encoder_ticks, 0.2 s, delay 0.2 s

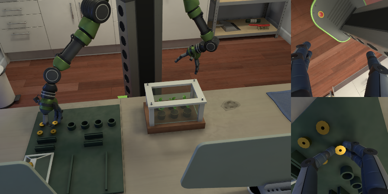R joints 78 15 42 38 -24 126, 202 -673 775, -1 0 -100, -58 82 0, 16, tips 0 -17 145, 12 16 146, -12 16 146. L joints 34 -10 45 0 -95 0, 78 217 704, -28 -19 -94, -77 -53 34, 126, tips 0 75 145, 12 -74 147, -12 -74 147. Torso joints 825. Base. Camera 1199 -756 1640, -67 39 -63, 52 85 -3
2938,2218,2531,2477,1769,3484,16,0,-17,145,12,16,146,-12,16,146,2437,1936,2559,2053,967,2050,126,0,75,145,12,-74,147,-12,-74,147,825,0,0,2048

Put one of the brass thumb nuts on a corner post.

2908,2113,2770,2388,1634,3561,1,0,-11,143,12,10,144,-12,9,144,2438,1937,2558,2052,967,2049,126,0,75,145,12,-74,147,-12,-74,147,825,0,0,2048
